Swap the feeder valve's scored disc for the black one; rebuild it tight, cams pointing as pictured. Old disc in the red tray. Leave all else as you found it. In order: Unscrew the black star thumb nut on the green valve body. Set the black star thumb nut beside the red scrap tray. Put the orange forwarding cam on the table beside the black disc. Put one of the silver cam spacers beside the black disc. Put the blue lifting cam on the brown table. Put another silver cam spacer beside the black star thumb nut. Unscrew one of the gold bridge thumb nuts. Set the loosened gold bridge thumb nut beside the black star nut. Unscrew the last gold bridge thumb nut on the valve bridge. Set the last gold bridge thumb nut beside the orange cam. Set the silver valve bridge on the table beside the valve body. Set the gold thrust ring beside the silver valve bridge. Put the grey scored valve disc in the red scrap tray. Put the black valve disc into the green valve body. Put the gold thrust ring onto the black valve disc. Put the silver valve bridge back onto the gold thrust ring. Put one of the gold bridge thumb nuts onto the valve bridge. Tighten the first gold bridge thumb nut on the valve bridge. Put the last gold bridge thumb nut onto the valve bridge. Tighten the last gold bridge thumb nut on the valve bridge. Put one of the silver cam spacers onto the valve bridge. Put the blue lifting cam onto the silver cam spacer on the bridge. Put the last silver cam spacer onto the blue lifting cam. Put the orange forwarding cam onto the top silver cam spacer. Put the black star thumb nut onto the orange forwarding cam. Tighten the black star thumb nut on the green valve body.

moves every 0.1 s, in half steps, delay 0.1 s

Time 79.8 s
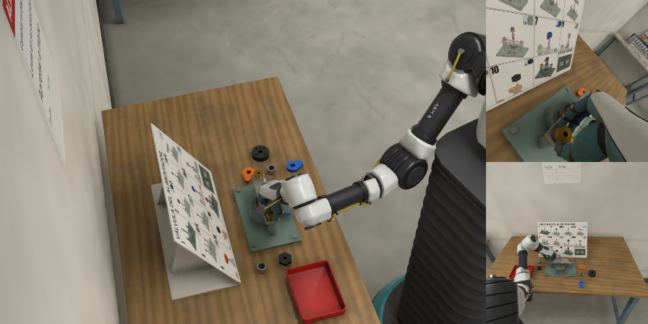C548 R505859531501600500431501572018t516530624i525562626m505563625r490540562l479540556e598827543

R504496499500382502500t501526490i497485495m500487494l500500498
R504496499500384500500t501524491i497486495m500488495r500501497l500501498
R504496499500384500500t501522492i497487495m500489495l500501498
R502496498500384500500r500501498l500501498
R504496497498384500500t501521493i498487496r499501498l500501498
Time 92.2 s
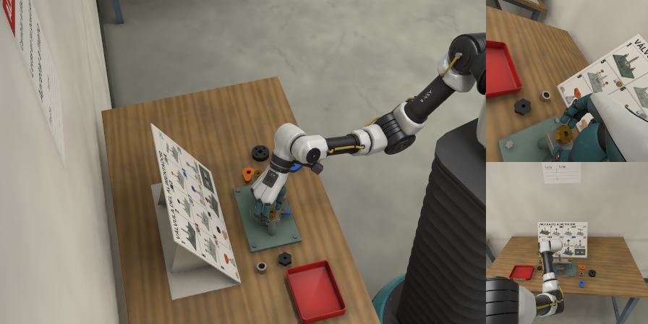C548 R505858531501600499421500438036t515521624i523572626m506572625r490541564l478540556e597831570

R502496498502614502500
R502496498502616502500r500500502l500500502
R502498498502614502500l500500502
R502498498502616500500
R502496498502614500500
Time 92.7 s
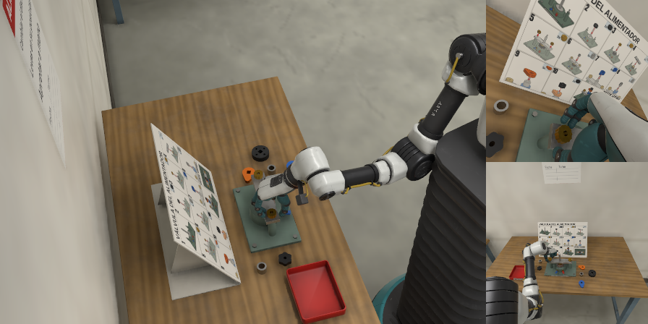C548 R505858531500600499405500531036t515521624i523572626m506572625r490541566l478540559e601830548

R502496498504616499500
R502496498504610499500l500499500
R502494500502600500500
R502494500502584500500t500506500i500494500m500494500
R504494501502552500500t500512500i500488500m500488500
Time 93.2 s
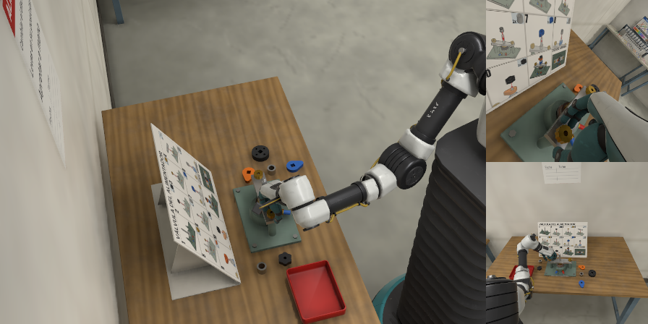C548 R505859531500600499468501595036t515521624i523572626m506572625r490541566l478539559e587817536

Rt500503500i500498500m500499500
R504496499t501513497i499494498m500495498r500500498l501501499
R502496500500494500500t502523492i498490496m500491495r500500497l501501497
R502496500500470500500t503531488i498484495m500485494
R502496500500440500500m499488495r500500497
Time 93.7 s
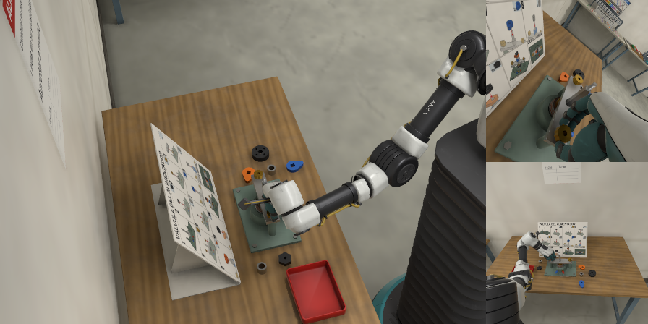C548 R505858531500600500480500598020t515530624i523565625m506564624r490541564l479540558e586817535

R502494500500410500500r500500497l500500498
R502496500500396500500l500500498
R502496500500388502500i498485495r500500497l500501498
R502496500500386502500r500500497l501501498
R502496500500386502500
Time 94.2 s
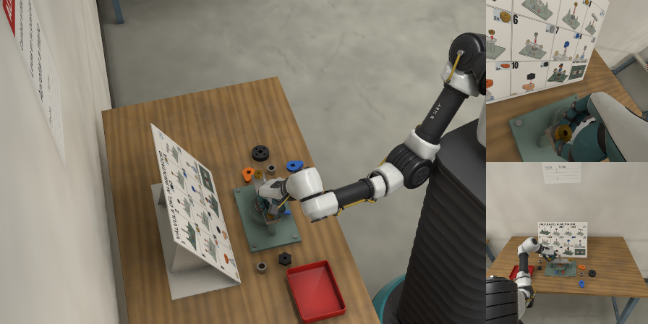C548 R505858531500600500415500552018t516530624i523564625m505563624r490541560l479540554e601830547

R502496498500388500500r500501497l500501498
R502496498500386500500
R502496498500386500500
R502496498500388500500t502528489r499501499l500501499
R501496496500386500500
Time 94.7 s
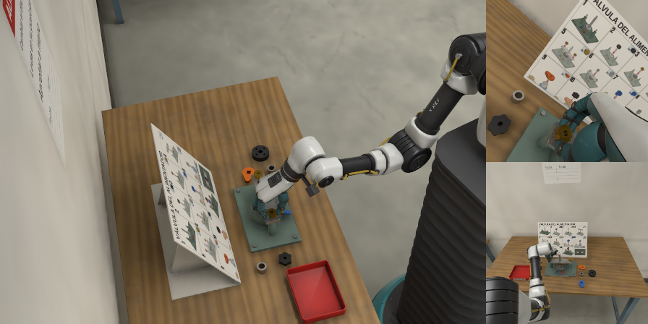C548 R505858531500600500409500459018t515530624i523564625m505563624r490542557l478541552e598832568

R503496495498384498500
R504496497498386498500
R504496497498386498500
R503496495500390498500
R503496495500398500500
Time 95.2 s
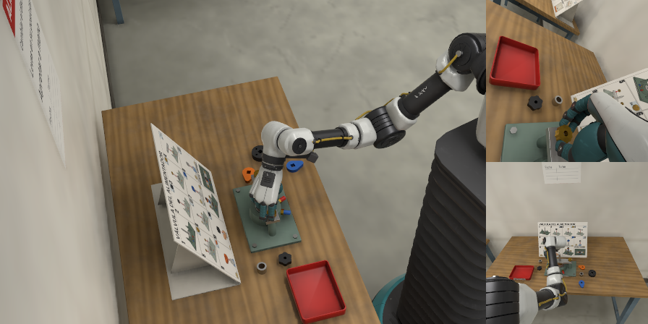C548 R505858531500600500484500401018t515530624i523564625m505563624r490542557l478542551e580820574

R505496495498416500500
R506496497498448500500
hold
hold
hold
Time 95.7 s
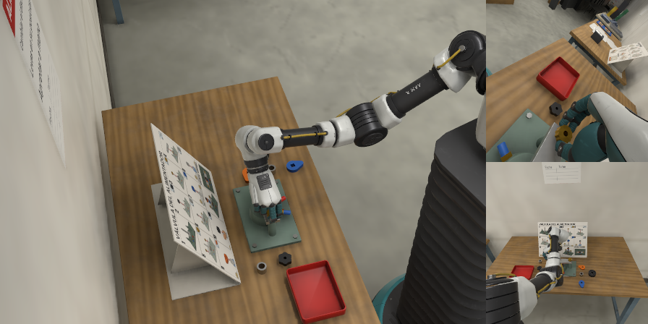C548 R505858531500600500532500405018t515530624i523564625m505563624r490542557l478542551e571813568

Rt501515496i499493498m501494498
R506496497500506500500t500499500i500501500m500499500
R506496497500532500500t500498500i500502500m500502500
R506496497502562500500t500497500i500505500m499504500
R504496499502588500500t501494499i500508500m500508500r500500502l500499501
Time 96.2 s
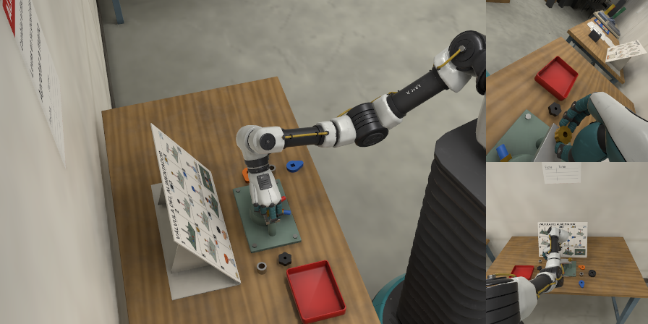C548 R505858531500600500519500402023t514527624i523565625m505565624r490542557l478542551e576817572

R504496499500604500500t501493500i500506501r500499504l501497503
R504498499498612502500t501495500i501504500m501504501r500499503l500499503
R504498497498612502500t500499500r500499506l501497504
R502498498500614502500m501501501l500499505
R502496498500612502500t500501500r500499505
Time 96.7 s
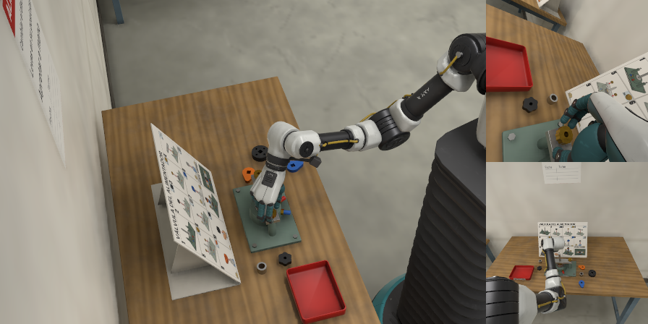C548 R505858531501600499435500424036t515521624i524572625m506572625r490541562l478539556e594830573

R502498498502612502500r500500502
R502498500502612500500r500500502l501500501
R502498500502614500500
R500496498502612502500
R502498498504612501500
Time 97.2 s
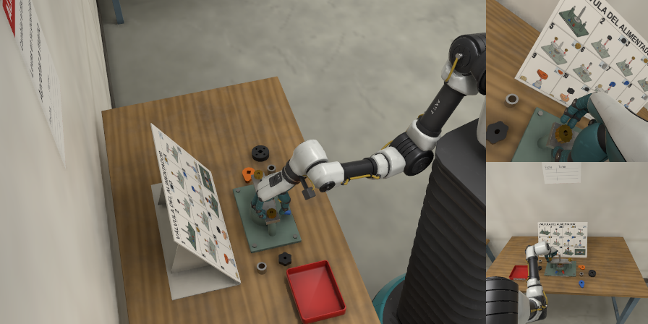C548 R505858531500600498401501511036t515521624i524572625m506572625r490540566l479539559e602832552

R502498498504614499500
R502496498502614500500
R502494498502612500500
R502494500502600500500
R504494499502584500500t500505500i500495500m500494500
